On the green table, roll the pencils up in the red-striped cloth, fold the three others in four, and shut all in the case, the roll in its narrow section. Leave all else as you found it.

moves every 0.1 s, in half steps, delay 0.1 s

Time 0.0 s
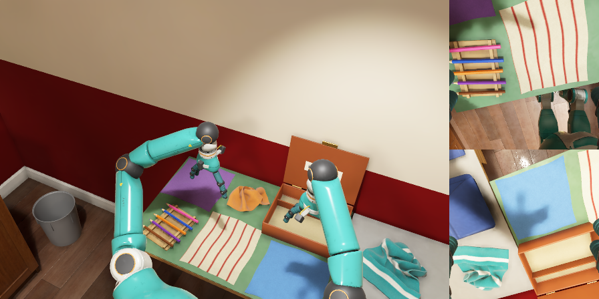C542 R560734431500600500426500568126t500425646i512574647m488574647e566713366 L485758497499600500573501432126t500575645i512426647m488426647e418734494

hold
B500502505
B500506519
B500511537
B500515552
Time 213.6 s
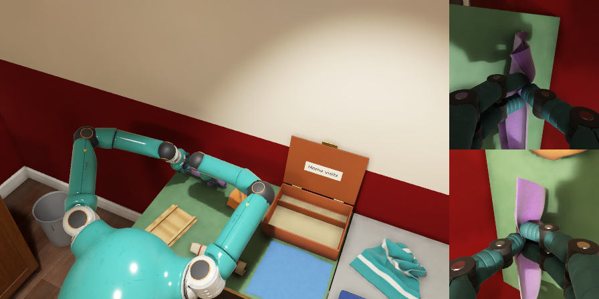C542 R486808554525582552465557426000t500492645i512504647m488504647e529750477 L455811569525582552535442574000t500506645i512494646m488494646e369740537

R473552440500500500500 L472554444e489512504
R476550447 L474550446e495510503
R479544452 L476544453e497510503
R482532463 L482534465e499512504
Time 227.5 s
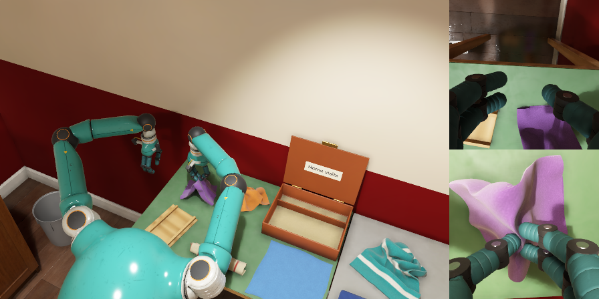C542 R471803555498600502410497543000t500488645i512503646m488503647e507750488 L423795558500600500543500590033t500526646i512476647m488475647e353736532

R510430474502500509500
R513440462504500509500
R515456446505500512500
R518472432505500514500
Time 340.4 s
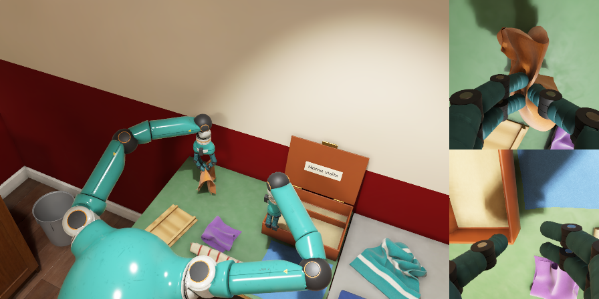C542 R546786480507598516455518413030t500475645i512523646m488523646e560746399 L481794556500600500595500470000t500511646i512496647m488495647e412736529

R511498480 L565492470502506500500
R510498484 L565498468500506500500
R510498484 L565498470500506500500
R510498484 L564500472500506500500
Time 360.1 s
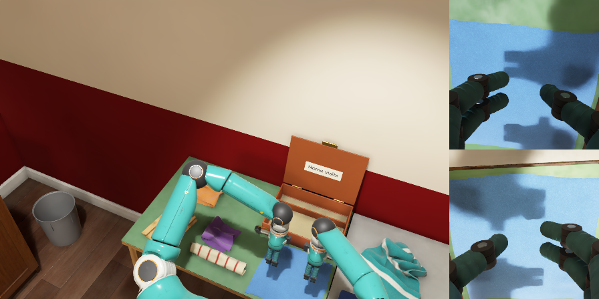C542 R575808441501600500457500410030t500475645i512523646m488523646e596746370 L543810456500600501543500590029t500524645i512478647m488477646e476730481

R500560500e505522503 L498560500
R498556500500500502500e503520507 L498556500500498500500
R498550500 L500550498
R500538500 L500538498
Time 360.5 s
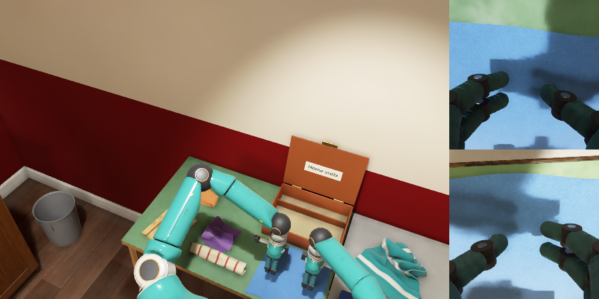C542 R575820441500600499457499410030t500475645i512523646m488523646e597751371 L543822455500600500543500590029t500524645i512478647m488477646e480735482

R500524500 L500524500
R498512500 L498514500
hold
L500500500
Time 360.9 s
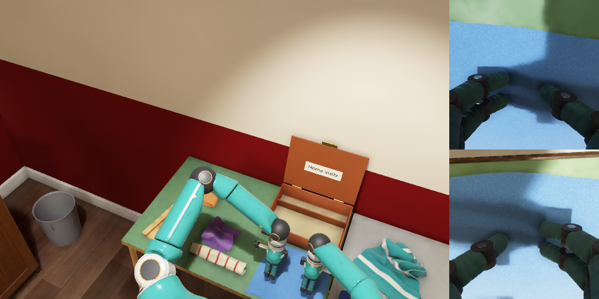C542 R574825441500600499457500410030t500475645i512523646m488523646e597753372 L543827455500600500543500590029t500524645i512478647m488477646e481737482

Li500499500
hold
R500502500 L500502500
R500504500 L500506500
L500510500
L500510502
R502504500t500501500
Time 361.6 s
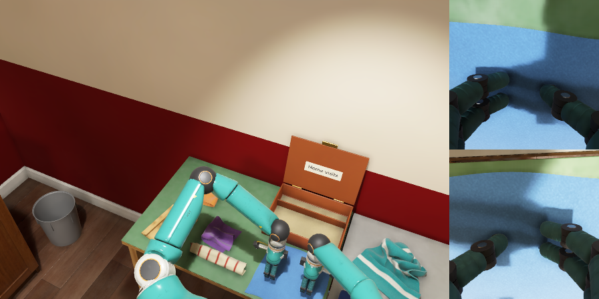C542 R574825441500600500457500410030t500475645i512523646m488523646e597753372 L543827455500600500543500590029t500524645i512478646m488478646e481737482

hold
Lm500499501
R500506500 Li500499501
Rt500500501
Ri500499501m500500501
hold
L500508500500500500500
Rt500505500i500495500m500496500 Lt500496500i500503501m500503501
R502506500t500506500i500494500m500494500 L500510502t500495500i500504500m500504500
R502504500t500506500 Li500504500m500505500
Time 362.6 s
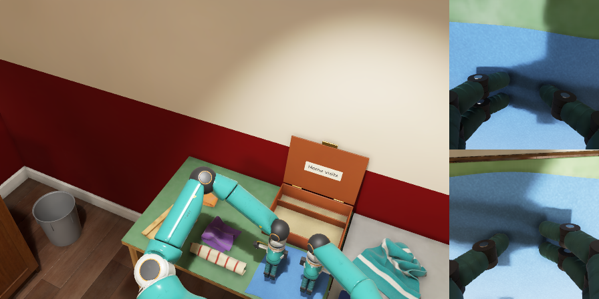C542 R574825441500600500457500410024t500479646i512520647m488520647e597753372 L543827455500600500543500590025t500522645i512479646m488479647e481737482

Rt500506500i500494500m500494500 Lt500495500i500505500m500505500
Rt500506500i500494500m500494500 L500508502t500495500m500505500
Rt500506500i500494500m500494500 Li500504500m500504500
Rt500506500i500494500m500494500 Lt500496500i500504500m500504500
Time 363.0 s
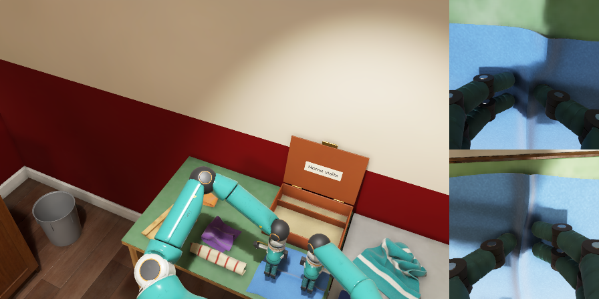C542 R575825441500600500457500410011t500486646i512514647m488514647e597753372 L543827455500600500543500590015t500516645i512484646m488484646e481737482

R500506500t500506500i500494500m500494500 Lt500496500m500504500
Rt500506500i500494500m500494500 L500510500t500496500i500504500m500504500
Rt500505500i500494500m500494500 Lt500496500m500504500
R500504498t500505500i500494500m500494500 Lt500496501i500503501m500504501
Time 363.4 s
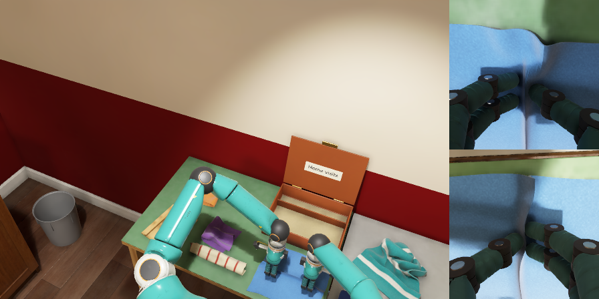C542 R574825441500600500457500410000t500492646i512508647m488508647e597753372 L543828455500600500543500590006t500512645i512488646m488489646e481737482

Rt500502499i500494499m500494499 L498508501t500496501i500503501m500504501
R502506500500500500500t500501499i500493499m500493499 Lt500496501i500503501m500504501
R502506500t500509496i500493497m500493497 L498510501t500495500i500504500m500505500
Rt500516493i500489495m500489495 Lt500497500i500505500m500506500
R502504500t500522489i500486492m500486492 Lt500499499i500506499m500507499
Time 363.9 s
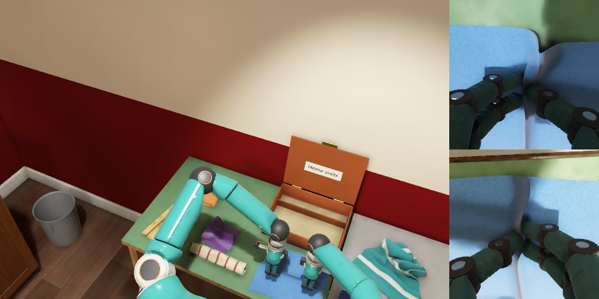C542 R574825441500600500457500410000t500491646i512505648m488505648e598753371 L543827455501600500543499590000t500509646i512490647m488492647e481737482

L498510501i500506499m500502499
Rt500520490 Lt500494498i500504499m500505498
R502504500 Lt500487495i500508497m500509496
Lt500481491i500512494m500514493
R500506498 Lt500480490i500514493m500516493
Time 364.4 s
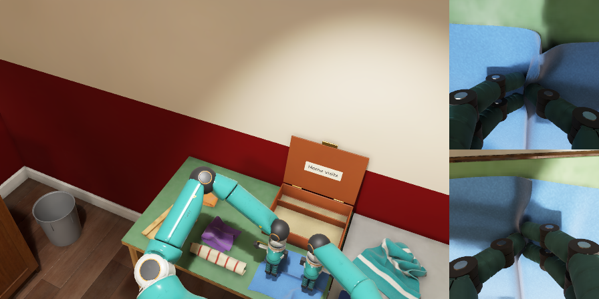C542 R574825441500600500457500410000t500493646i512505647m488505647e598753371 L543827455501600500543500590000t500509646i512492647m488494647e481737482

L498508501
Lm500515493
R502504500 L498510501
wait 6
R502506499
hold
hold
R502504499
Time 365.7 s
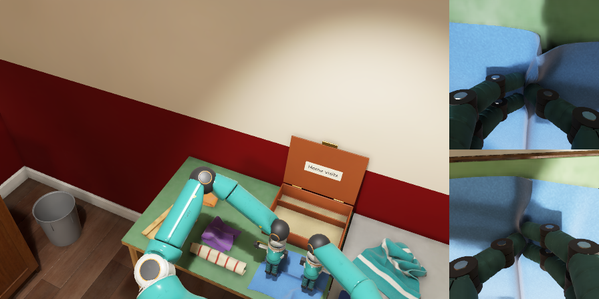C542 R574825441500600500457500410000t500493646i512505647m488505647e598753371 L543827455501600500543499590000t500509646i512492647m488494647e481737482

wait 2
R502492500502500500500 L498498501502500500500
R502478500504500499500 L497482503504500499500
R503460503507500496500 L499462504507500497500
R505448505507500496500 L499450506509500496500
R508444510512500495500 L502444511512500495500
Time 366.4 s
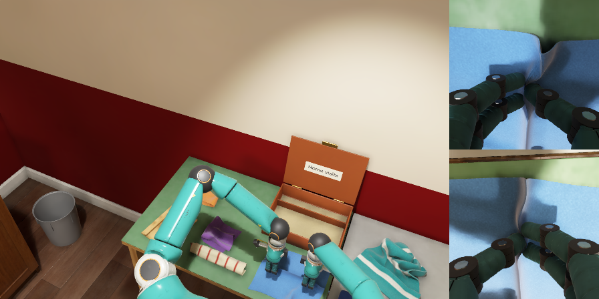C542 R575819442502600504458504409000t500493646i512505647m488505647e598750369 L543822456502600504543495590000t500509646i512493647m488494647e478733481

R511444515516502492500e498466481 L505444515516500493500
R514446520521502491500 L508448520520500492500
R515446524523500489500 L509450525523498491500e487480495
R516450528523500489500 L510452529523498489500e487492501
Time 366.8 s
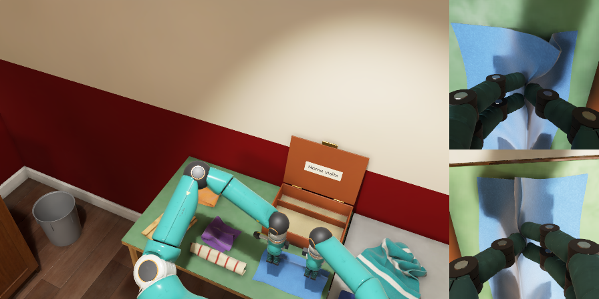C542 R576808445507598517458518411000t500493646i512505647m488505647e598744365 L545810459508598517542481589000t500509646i512493647m488494647e476727479

R517454531521500489500 L513454534523500489500e488500505
R520458536521502489500 L514458536521500491500e493500503
R522460538521502491500 L516464539520498492500e495504505
R522468538518500492500 L517470541518498492500e498510508
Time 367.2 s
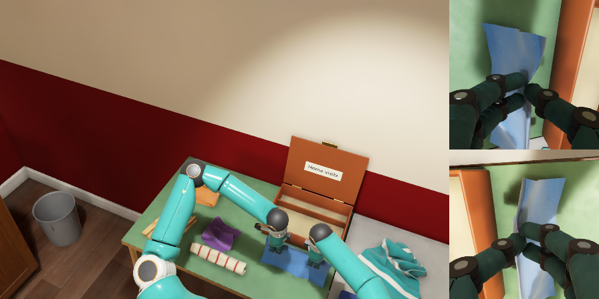C542 R580798453515594532460535415000t500493646i512505647m488505647e597741364 L548800467516594532540465585000t500508646i512493647m488494647e474727480

R520474536516500492500 L516476539516500493500e497506505
R518480529512500493500 L512482529512500495500
R512486519509500496500 L506488520509500496500
R508490510 L503494513
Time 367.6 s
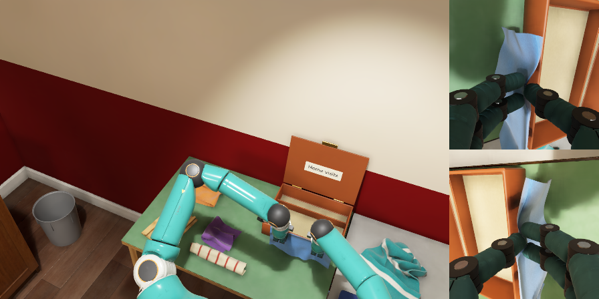C542 R583793460519589541463545419000t500493646i512505647m488505647e596740365 L552795474520589541538454581000t500508646i512493647m488494647e473727481

R506496501502502499500
hold
hold
hold
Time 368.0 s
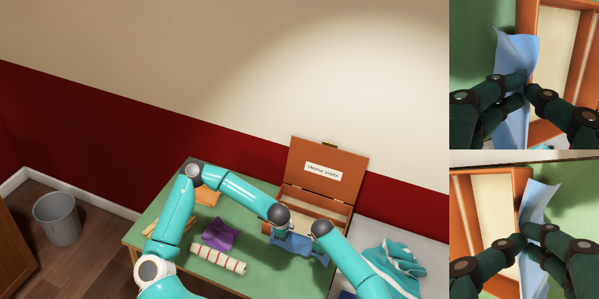C542 R583792461520588543463547420000t500493646i512505647m488505647e596740365 L552795475521588542538453580000t500508646i512493647m488494647e473727481

hold
hold
hold
hold
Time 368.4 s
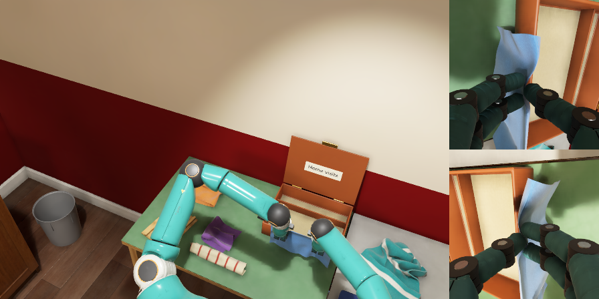C542 R583792461520588543463547420000t500493646i512505647m488505647e596740365 L552795475521588542538453580000t500508646i512493647m488494647e473727481

hold
L498500501
hold
hold
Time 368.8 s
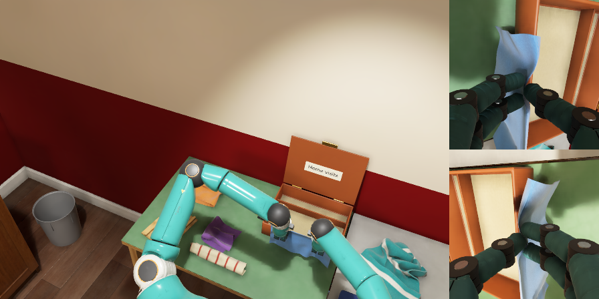C542 R583792461520588543463547420000t500493646i512505647m488505647e596740365 L552795475521588542538453580000t500508646i512493647m488494647e473727481

hold
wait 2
R502504492 L495508495
R497512485 L491514486
R493520476 L487520476
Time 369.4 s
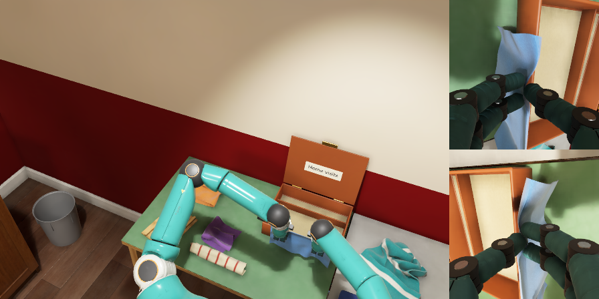C542 R583794459520588543463547420000t500493646i512505647m488505647e597740364 L551796473521588542538453580000t500508646i512493647m488494647e473727481

R489524469 L484526472
R488526464 L483530467
R488528464 L481530467
R488528464 L483530467
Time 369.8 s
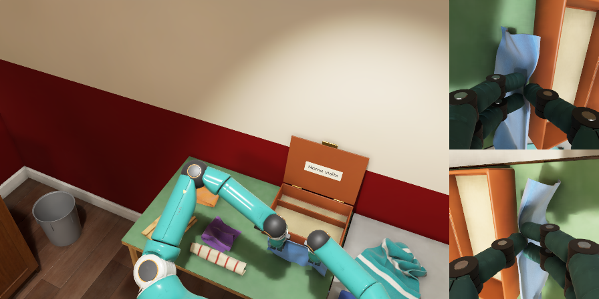C542 R580799452520588543463547420000t500493646i512505647m488505647e599742360 L548801466521588542538453580000t500508646i512493647m488494647e475728480

R486528464e507500479 L483532467
R486528464 L482532465
R488528464 L482532465
R488530464 L484532465e521502491
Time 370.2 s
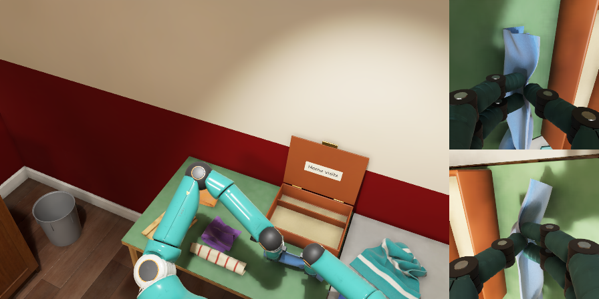C542 R576806445520588543463547420000t500494646i512505647m488505647e601743356 L545808459521588543538453580000t500508646i512493647m488494647e479730479

R487530466 L483532467e521500489
R486530464 L483530467
R486530464 L481532467
R485528466 L482532465
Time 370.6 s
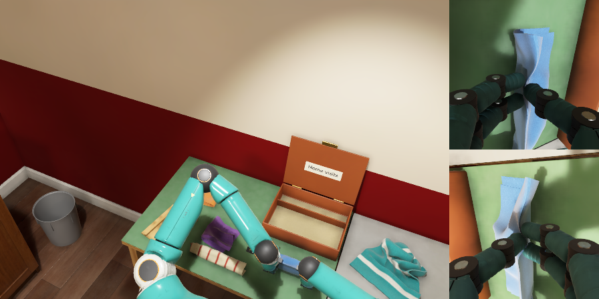C542 R573812438520588543463547420000t500494646i512505647m488505647e603745353 L541814452521588543538453580000t500508646i512493647m488494647e483730477

R486528464 L484532465
R486528464 L482530465
R486526464500500502500 L482528463
R486522464 L484524465
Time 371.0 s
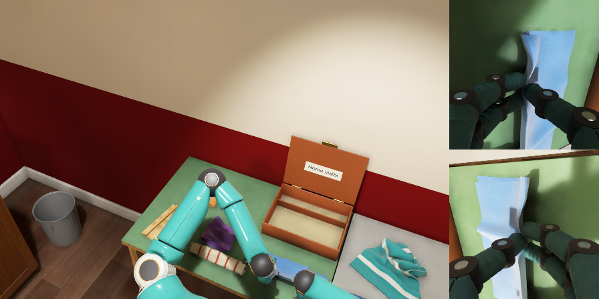C542 R569818430520588543463547420000t500494646i512505647m488505647e604747350 L538820444521588543538453580000t500508646i512493647m488494647e489733475

R487518466 L485520470
R491512475 L487514476e518500484
R493506484 L490510483
R498504491 L494504490
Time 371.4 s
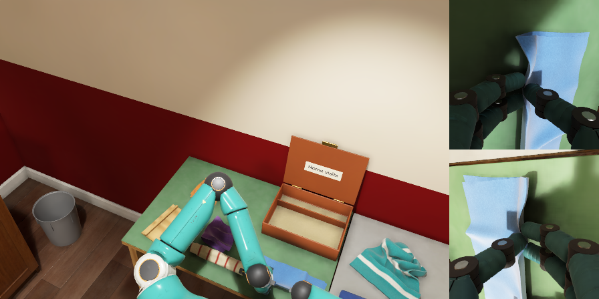C542 R567821425520588543463547420000t500494646i512505647m488505647e605749347 L535823439521588543538453580000t500508646i512493647m488494647e494733472

L497502497
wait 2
Rt500515492i500488494m500488494 Lt500484492i500511495m500512494
Rt500501497i500501498m500501498 Lt500497496i500500498m500500497
Rt500486499i500514499m500514499 Lt500512499i500487500m500487499
Rt500481500i500518500m500519500 Lt500517500i500483500m500483500
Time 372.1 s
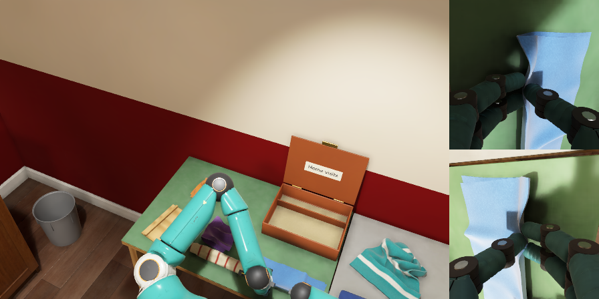C542 R567821424520588543462547420000t500493645i512507646m488507646e605749347 L535823439521588543538453580000t500508645i512492646m488493646e494733471

Rt500481501i500518500m500519500 Lt500518501i500483501m500482501
Rt500490501i500510501m500510501 Lt500510500i500491500m500490500
Rt500497500i500504500m500504500 Lt500503500
hold
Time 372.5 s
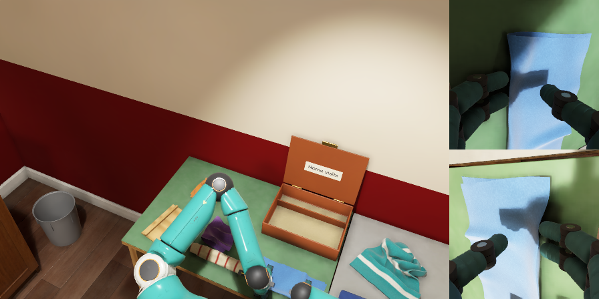C542 R567821424520588543462547420033t500474645i512524646m488524647e605749347 L535823439520588543538453580033t500526645i512476647m488476647e494733472

hold
hold
R497492497496500501500 L499494496498500501500
R496480491491500502500 L496482491493500504500
R498466491486500505500e491468496 L496466493486500507500
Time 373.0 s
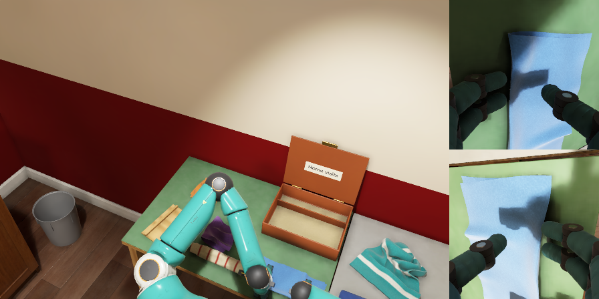C542 R566819424519590540462544419033t500474645i512524646m488525647e604747347 L534822438519590540538456581033t500525645i512475646m488475646e493733472

R502454499477500509500e487460503 L499452498477500511500
R502448509473502512500e486466515 L499446506473500512500
R500448516472506514500e482472531 L492450515473500512500
R498458518478514513500e484478531 L485460519477500511500
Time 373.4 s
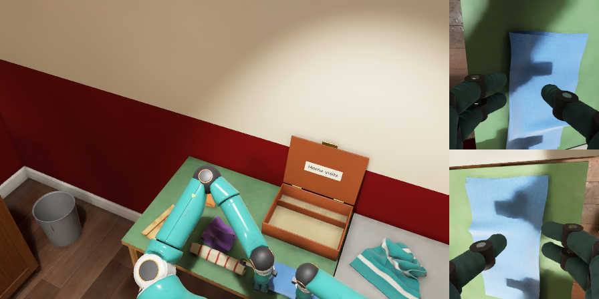C542 R566809424511597523457525413033t500474645i512524646m488525647e601740350 L533811438511597523541474588033t500525645i512475646m488475646e481730479

R494474517489526510500e487484528 L479474518486500507500
R494486515497534505500 L473486518
R497488514499536504500 L468492521498500501500
R494490515499536506500 L466494523495500503500
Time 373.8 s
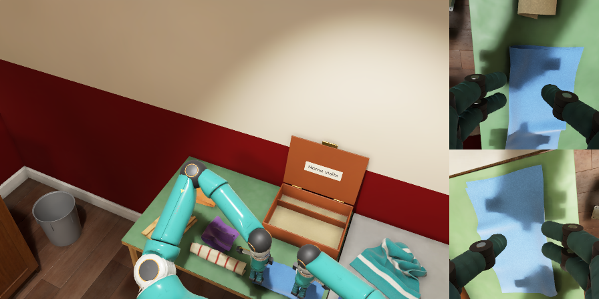C542 R565804427510598516438518424033t500474645i512524646m488525647e599737355 L528807442508598516542482589033t500525645i512475646m488475646e471730483

R494490517497536505500 L466496523495500503500
R493492519497536503500 L466496523495500503500
R493492519499536504500e486490523 L465494525
R493492519499536506500e485486521 L466494523498500501500
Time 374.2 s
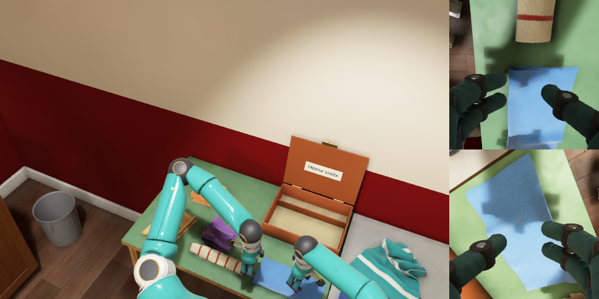C542 R564802431510599511419514444033t500474645i512524646m488525647e596736361 L520806447506599513542486590033t500525645i512475646m488475646e460732487

R494490517499536506500 L466494523495500503500
R494490517497536503500 L466496523495500503500
R493490519497536503500 L466496523495500503500
R493492519499536506500 L464494522
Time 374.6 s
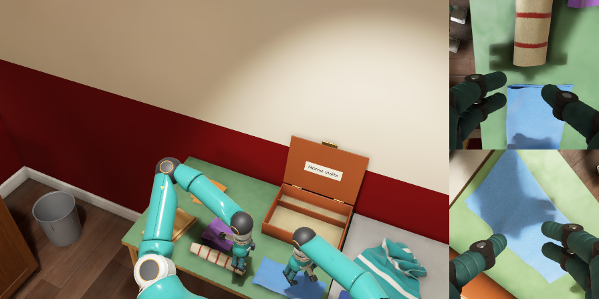C542 R562800435509599507406510468033t500474645i512524646m488525647e593734366 L513805452505599509542490590033t500525645i512475646m488475646e449734490

R494492517499536506500 L466494523497500503500e450502503
R496490518499536504500 L466494523495500503500
R493490519499536504500 L466494523495500503500
R493492519499536506500e483490519 L465496525496500501500
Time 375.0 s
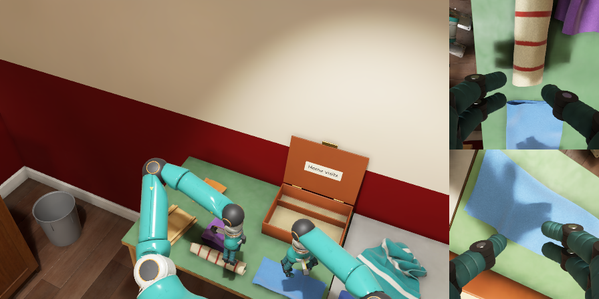C542 R561798439506600504400506495033t500474645i512524646m488525647e591733370 L505803457503600506543494590033t500525645i512475646m488475646e438736490

R493492519497536505500 L466496523495500503500
R493490519497536505500 L464494522
R494492517499536504500 L466494523497500503500
R494492515499534504500 L468494523495500503500
